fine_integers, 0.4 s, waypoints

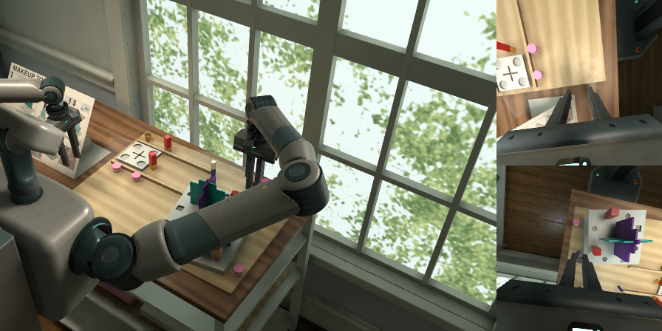R 580 -289 267, -8 -1 -100, -1 100 -1, 15. L 494 360 138, 0 -10 -99, -100 0 0, 40. Base. Camera -517 -853 1372, 68 36 -64, 50 -86 5
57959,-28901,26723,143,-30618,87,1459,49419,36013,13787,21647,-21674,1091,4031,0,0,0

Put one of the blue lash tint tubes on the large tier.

49817,-25106,26435,3854,-30304,242,913,49428,36008,13798,21650,-21678,1101,4031,5,-1,4
